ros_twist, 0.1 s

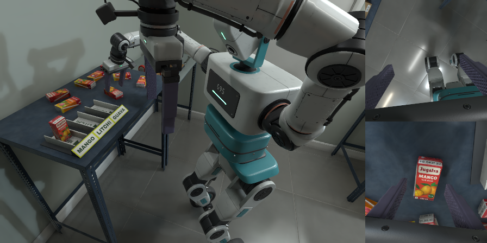R 481 -465 60, 19 -29 -94, 85 53 0, 73. L 412 157 313, 0 0 -100, 0 -100 0, 128. Base. Camera 512 524 573, -32 -73 -61, -93 35 6

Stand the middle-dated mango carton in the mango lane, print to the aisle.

right_twist: {linear: {x: -0.007, y: -0.002, z: -0.086}, angular: {x: 0.00, y: 0.00, z: 0.00}}
right_gripper: {position: 0.073}
left_twist: {linear: {x: 0.000, y: 0.000, z: 0.000}, angular: {x: 0.00, y: 0.00, z: 0.00}}
left_gripper: {position: 0.128}
cmd_vel: {linear: {x: 0.000, y: 0.000}, angular: {z: 0.00}}
